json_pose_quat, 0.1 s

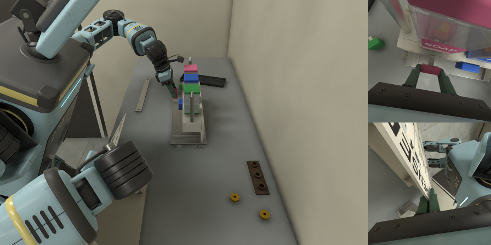R 331 -289 246, -41 57 -71, -87 -1 50, 3. L 463 341 93, 34 -1 -94, 0 -100 1, 43. Base. Camera 511 -678 690, 0 80 -60, 100 0 0
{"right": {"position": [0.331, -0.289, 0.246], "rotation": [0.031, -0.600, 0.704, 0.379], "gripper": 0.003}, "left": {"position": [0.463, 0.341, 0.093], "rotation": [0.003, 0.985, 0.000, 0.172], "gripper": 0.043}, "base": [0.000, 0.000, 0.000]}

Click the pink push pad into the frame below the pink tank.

{"right": {"gripper": 0.000}, "left": {"position": [0.464, 0.342, 0.092], "rotation": [0.003, 0.979, -0.031, 0.202], "gripper": 0.033}}
